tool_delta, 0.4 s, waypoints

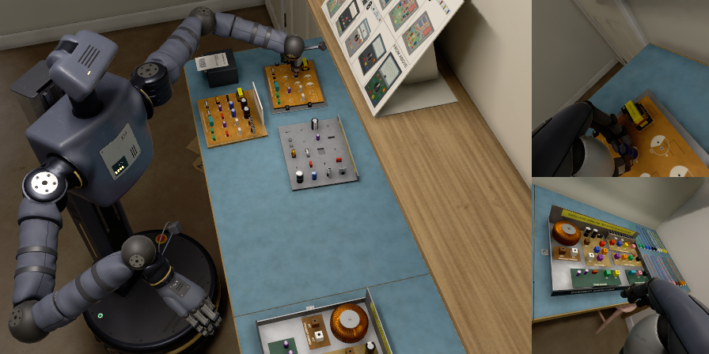R -232 1262 652, 0 100 0, 87 0 -50, 96, tips 15 -12 123, 21 106 124, 4 106 125, -13 107 122, -28 104 102. L 30 1442 1704, 0 100 1, 9 1 -100, 8, tips 15 -35 124, 24 -58 125, 6 -57 125, -10 -43 56, -22 -42 51. Base. Camera 1486, -4 77 64, 100 6 0

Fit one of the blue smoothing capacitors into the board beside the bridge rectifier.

R501500500 L500501515500500500492t502474489i497514495m499513494r500501500l500500500
